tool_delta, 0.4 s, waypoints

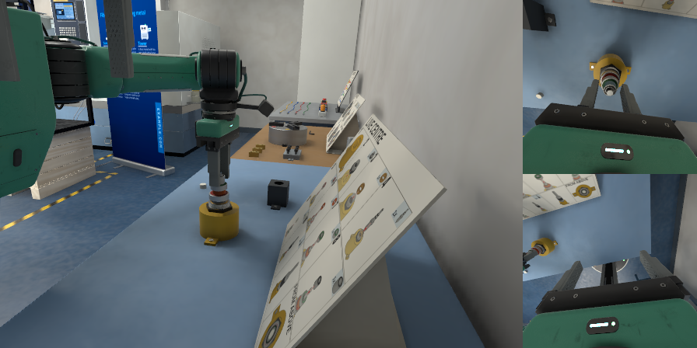R -153 4 279, 0 100 -1, -26 -1 -97, 110. L -78 218 632, 0 100 1, -26 1 -97, 42. Base. Camera 345, 1 32 95, 100 -4 0

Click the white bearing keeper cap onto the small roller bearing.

R500500500 L489481457500500500500
